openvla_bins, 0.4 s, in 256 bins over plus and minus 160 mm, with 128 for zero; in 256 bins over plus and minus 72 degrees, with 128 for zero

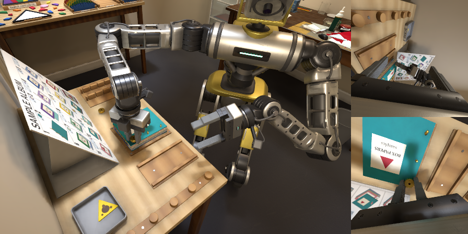R -138 69 677, -4 72 70, 93 28 -24, 23. L 66 54 577, -92 38 -2, -21 -55 -81, 110. Base. Camera 582, 4 -71 -70

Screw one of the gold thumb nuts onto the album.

128 128 128 125 193 192 0 128 128 128 128 128 128 254 128 128 128
